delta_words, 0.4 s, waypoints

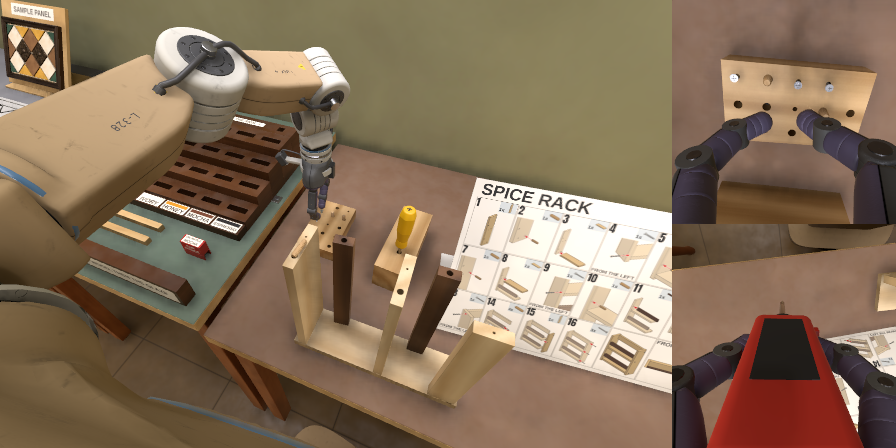R 385 322 51, 0 100 0, -86 0 52, 34, tips 0 -27 145, 0 24 146. L -39 526 518, 0 100 0, 27 0 96, 17, tips 0 18 146, 0 -16 147. Base. Camera 617, 0 74 67, 100 0 0

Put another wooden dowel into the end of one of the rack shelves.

R left 1 up 1 tipaway 0 close 15t500540480i500448464 L left 1 away 1 tipaway 0 close 1t500500500i500500500 B513523438
